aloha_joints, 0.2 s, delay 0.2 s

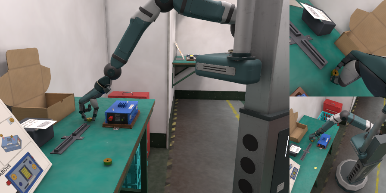R joints -56 65 83 -5 0, 411 554 21, 0 0 -100, 56 83 0, 10, tips 15 29 125, 16 63 126, 7 44 65. Torso joints 719. Base. Camera -556 841 376, 83 -50 -26, -52 -86 -1
[-0.983, 1.136, 1.452, -0.094, 0.004, 0.10, 0.015, 0.029, 0.125, 0.016, 0.063, 0.126, 0.007, 0.044, 0.065, 0.719, 0.000, 0.000, 0.000]

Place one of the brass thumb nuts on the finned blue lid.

[-0.983, 1.041, 1.507, -0.056, -0.003, 0.00, 0.017, 0.041, 0.122, 0.017, 0.052, 0.122, 0.007, 0.044, 0.063, 0.719, 0.000, 0.000, 0.000]
